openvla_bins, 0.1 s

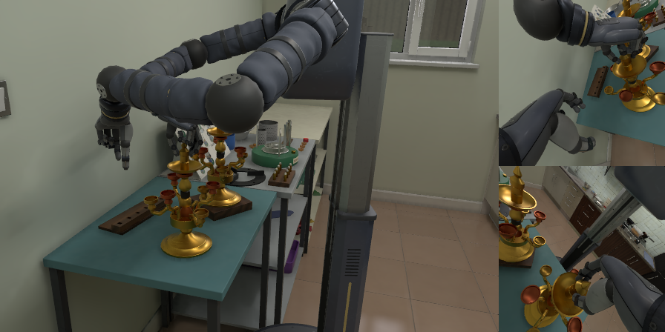R -185 -42 1179, -1 93 36, 99 -4 15, 23, tips 14 28 124, 24 65 125, 7 66 125, -10 41 58, -21 40 53. L -304 -17 1006, -2 94 33, 39 31 -87, 58, tips 15 -10 125, 23 -83 126, 6 -83 125, -10 -40 66, -22 -39 59. Base. Camera 656, 3 -94 -33

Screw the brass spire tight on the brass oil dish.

128 128 128 127 163 140 21 128 130 127 128 127 127 128 127 128 128 129 127 128 128 128 128 128 128 128 128 128 155 128 128 128 128 128 128 128 128 128 128 128 128 128 128 128 128 128 128
